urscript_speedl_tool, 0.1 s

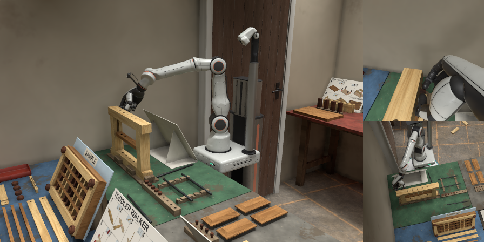R -373 552 1999, -39 80 -46, -46 26 85, 5, tips 24 47 154, 26 83 155, 9 64 89, -15 61 79, -31 59 72. Base. Camera 1595, 0 29 96, 100 0 0

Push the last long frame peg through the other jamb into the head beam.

speedl(in_tool([-0.049, -0.027, -0.114, -0.18, 0.01, -0.39]), a=5)
rq_move(238)
set_thumb([0.000, 0.000, 0.000])
set_index([0.000, 0.000, 0.000])
set_middle([0.000, -0.003, 0.012])
set_ring([0.000, 0.000, 0.000])
set_little([0.000, 0.000, 0.000])
set_base([0.000, 0.000, 0.00])
